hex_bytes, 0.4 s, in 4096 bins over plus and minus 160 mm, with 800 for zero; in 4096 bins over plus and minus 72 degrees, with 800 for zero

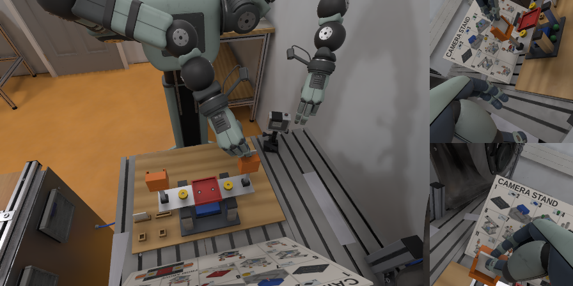R 72 386 314, 50 86 2, 10 -3 -99, 0, tips 13 33 104, 14 47 105, 5 38 53, -8 36 47. L 243 410 468, 1 100 0, 33 0 94, 44, tips 13 -11 104, 20 -68 105, 5 -68 105, -8 -34 55. Base. Camera 635, 0 75 66, 100 0 0

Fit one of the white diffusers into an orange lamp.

7D68187368047EF7FDF857FC7C08047F283F805800800800800800800800800800800800800727800800800800800800800800800800800800800800800
